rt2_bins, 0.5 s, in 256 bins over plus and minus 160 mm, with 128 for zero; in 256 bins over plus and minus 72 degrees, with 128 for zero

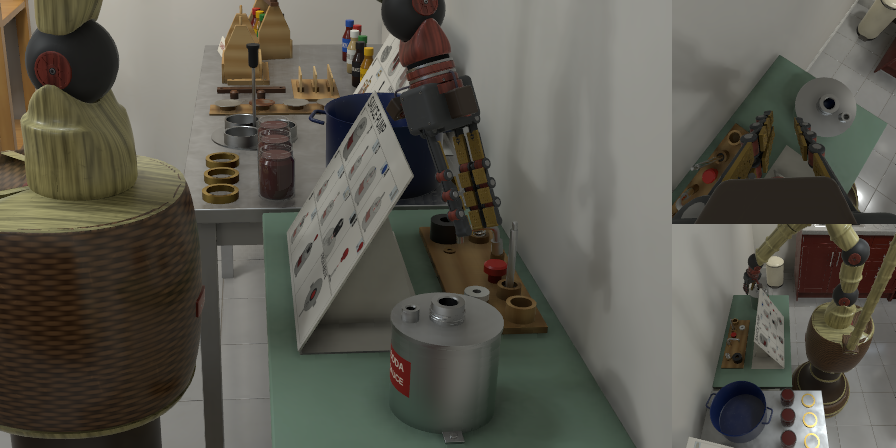R 593 -166 1020, 31 -32 -90, -71 -70 1, 32. Camera 462 -1364 1510, -4 92 -39, 100 4 1

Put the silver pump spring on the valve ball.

0 152 219 126 128 129 138 193
